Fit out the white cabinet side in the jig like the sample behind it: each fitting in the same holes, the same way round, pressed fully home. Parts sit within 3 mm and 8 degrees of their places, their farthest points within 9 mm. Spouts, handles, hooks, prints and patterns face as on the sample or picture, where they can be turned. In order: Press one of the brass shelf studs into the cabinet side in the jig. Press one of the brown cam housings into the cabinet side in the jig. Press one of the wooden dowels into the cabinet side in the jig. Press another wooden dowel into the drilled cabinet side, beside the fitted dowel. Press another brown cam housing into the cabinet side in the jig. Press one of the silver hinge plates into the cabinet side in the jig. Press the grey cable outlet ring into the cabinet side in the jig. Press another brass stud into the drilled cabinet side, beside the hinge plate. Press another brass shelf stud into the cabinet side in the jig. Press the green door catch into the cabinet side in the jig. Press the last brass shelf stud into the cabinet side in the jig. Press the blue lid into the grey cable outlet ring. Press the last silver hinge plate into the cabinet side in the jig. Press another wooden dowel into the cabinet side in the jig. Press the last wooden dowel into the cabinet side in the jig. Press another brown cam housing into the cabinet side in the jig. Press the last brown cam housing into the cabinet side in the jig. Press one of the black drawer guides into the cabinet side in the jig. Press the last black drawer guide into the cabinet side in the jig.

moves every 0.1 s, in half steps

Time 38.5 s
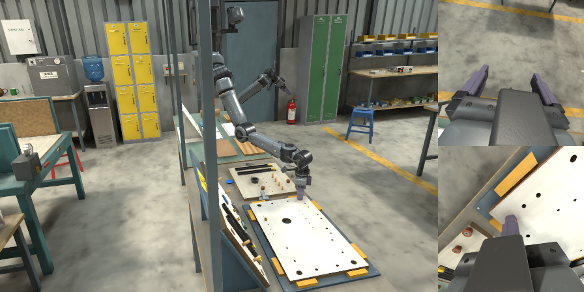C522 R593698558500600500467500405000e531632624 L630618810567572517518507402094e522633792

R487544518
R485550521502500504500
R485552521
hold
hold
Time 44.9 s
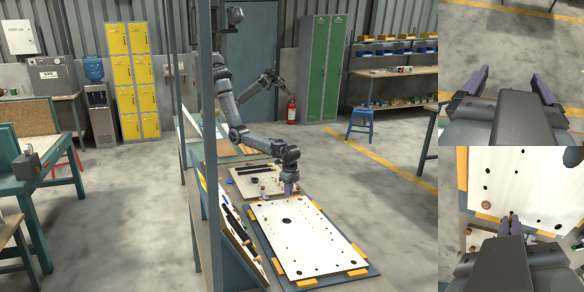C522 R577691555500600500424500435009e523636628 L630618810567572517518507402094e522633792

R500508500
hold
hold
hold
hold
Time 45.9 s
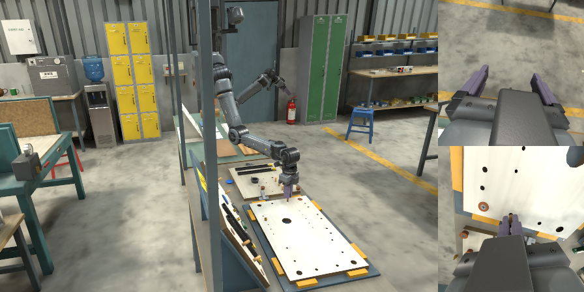C522 R576693555499600499424499435009e522636628 L630618810567572517518507402094e522633792

R500510500
R500510500
R499510502
R498512503502500501500
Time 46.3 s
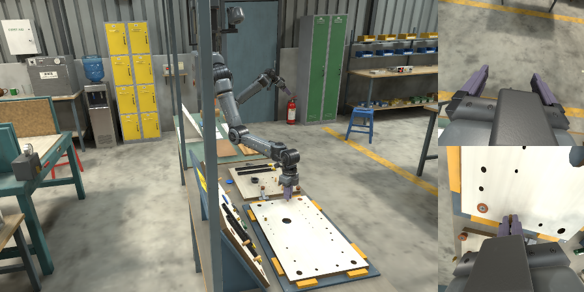C522 R576695555499600499424499435009e522636628 L630618810567572517518507402094e522633792

R497520505
R495528509
R494532510502500501500
R493538512
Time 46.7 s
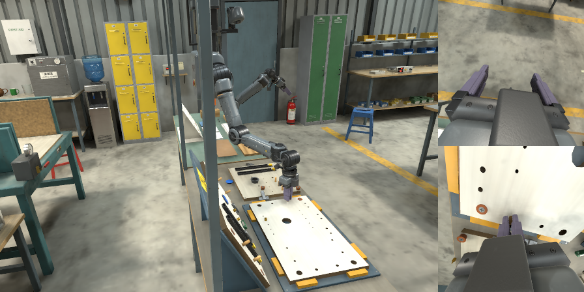C522 R577696555499600500424499435009e523636628 L630618810567572517518507402094e522633792

R492538514
R491534515
hold
hold
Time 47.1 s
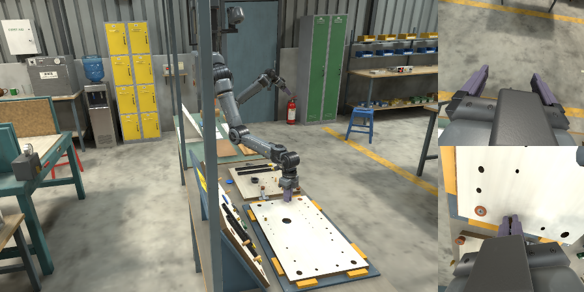C522 R577698555500600499424499435009e523636629 L630619810567572517518507402094e522633792

hold
R495512509
R499500502502500501510
R499496502502500501509
hold
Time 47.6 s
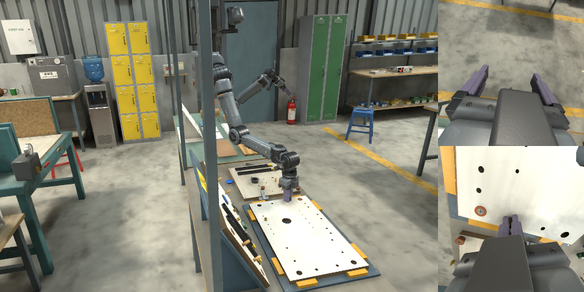C522 R577698555500600499424499435009e523636628 L630618810567572517518507402094e522633792

R500496500
R500496500
R500486500500500500500
R500472500
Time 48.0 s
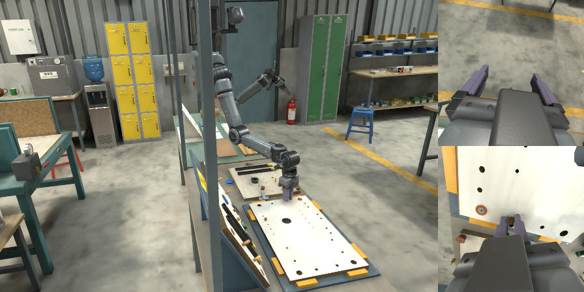C522 R576696555499600500424499435018e523636628 L630618810567572517518507402094e522633792

R501466498
R501468498
R500480500501500498500
hold
